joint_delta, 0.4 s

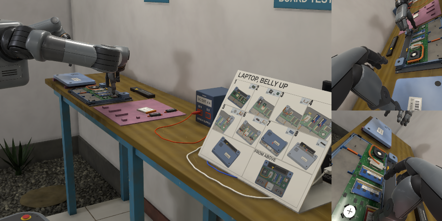R joints 57 60 -63 112 85 -41 -9, 561 -36 48, 4 15 -99, 38 91 15, 48, tips 17 2 123, 28 90 125, 6 44 74, -13 40 67. L joints 30 70 -14 91 115 -71 -53, 590 319 123, 11 -24 -97, -38 89 -26, 96, tips 17 13 122, 29 -106 123, 6 -107 125, -18 -107 121. Torso joints 568. Base. Camera -518 -1682 490, 63 73 -27, 76 -65 0

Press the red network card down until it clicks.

R486484492483490517483501t500499500i500500500m500500499r500500500 L504497497495498498499500 B500500500
